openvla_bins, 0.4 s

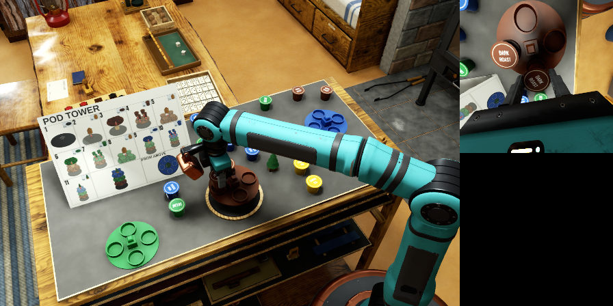R -35 69 1219, 3 67 74, 41 67 -62, 50. Camera 1097, -2 -66 -75

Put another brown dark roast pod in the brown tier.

128 137 138 128 128 128 111
